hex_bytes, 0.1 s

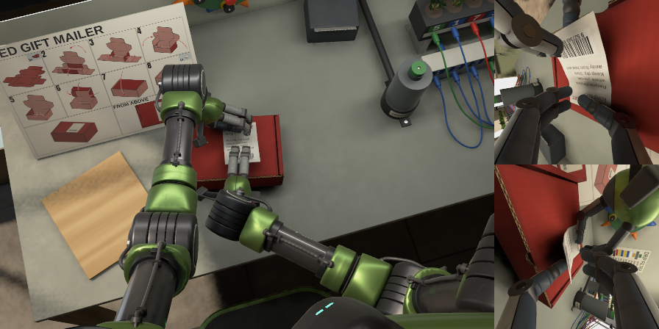R -14 1241 399, 7 48 87, -3 -87 49, 19, tips 0 -21 145, 12 15 146, -12 16 146. L -18 1268 480, 69 72 -7, -71 69 9, 8, tips 0 10 144, 12 -15 146, -12 -15 146. Base. Camera 2168, 0 95 30, 100 0 0

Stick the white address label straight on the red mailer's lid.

7FB7FB7F6800800800D5A800800800800800800800800800800800800800800800AB38008117FD800800800800800800800800800
